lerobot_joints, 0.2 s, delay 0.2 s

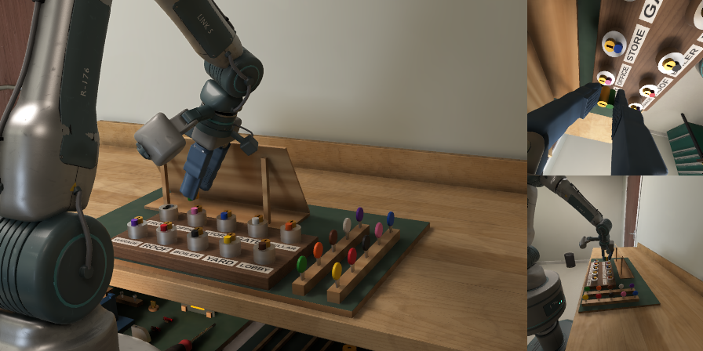R joints -22 16 116 33 52 -110, 418 268 110, -15 41 -90, -94 -34 0, 24. Torso joints 114. Camera -228 -723 498, 61 74 -30, 76 -65 -5
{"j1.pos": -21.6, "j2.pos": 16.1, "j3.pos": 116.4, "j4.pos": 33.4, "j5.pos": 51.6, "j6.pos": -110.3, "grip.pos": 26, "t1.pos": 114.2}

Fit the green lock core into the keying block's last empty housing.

{"j1.pos": -28.7, "j2.pos": 21.8, "j3.pos": 111.7, "j4.pos": 35.5, "j5.pos": 51.6, "j6.pos": -112.7, "grip.pos": 0, "t1.pos": 114.2}
